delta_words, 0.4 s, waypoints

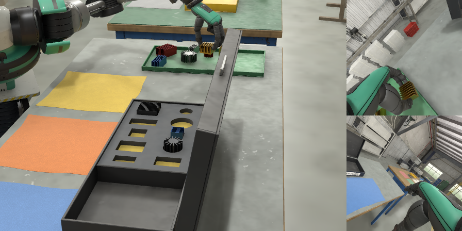R -651 404 1147, 17 90 -39, 35 -43 -83, 96, tips 15 -12 123, 21 106 124, 4 106 125, -13 107 122, -28 104 102. L 109 615 1742, 0 100 0, -90 -1 43, 35, tips 15 -21 124, 24 -71 125, 6 -71 125, -10 -41 57, -22 -41 52. Base. Camera 719, -1 45 89, 100 1 0

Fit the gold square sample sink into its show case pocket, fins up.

R right 0 L left 39 up 13 near 82 ccw 3 close 15t503478494i499511497m500511496r500500500l500500500 B500500500
